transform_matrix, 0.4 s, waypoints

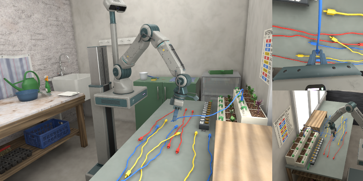R 499 -200 68, -20 -4 -98, 18 -98 0, 13. Base. Camera 718 -1151 472, -42 88 -23, 91 42 -6
matrix: 0.962 0.183 -0.204 0.499 0.179 -0.983 -0.036 -0.200 -0.207 -0.002 -0.978 0.068; gripper: 0.013
base: 0.000 0.000 0.000

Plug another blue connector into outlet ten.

matrix: 0.981 -0.056 0.186 0.545 -0.055 -0.998 -0.011 -0.170 0.186 0.001 -0.983 0.098; gripper: 0.000
